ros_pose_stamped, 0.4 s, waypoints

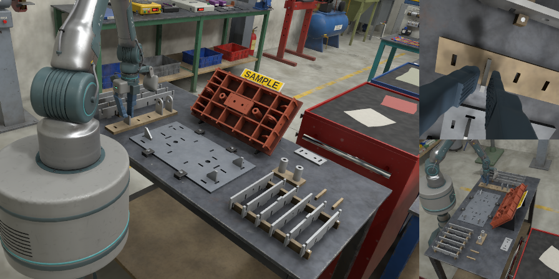R 476 167 50, 0 0 -100, 97 -26 0, 15. Base. Camera -545 -656 692, 80 36 -49, 47 -88 12
pose: {position: {x: 0.4764, y: 0.1673, z: 0.0496}, orientation: {x: -0.793, y: -0.610, z: 0.001, w: 0.002}}
gripper: {position: 0.0150}
base: {forward: 0.0000, left: 0.0000, turn_left: 0.000}

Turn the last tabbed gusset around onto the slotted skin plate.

pose: {position: {x: 0.4744, y: 0.1682, z: 0.0238}, orientation: {x: -0.793, y: -0.610, z: 0.000, w: 0.002}}
base: {forward: 0.0001, left: 0.0002, turn_left: 0.000}
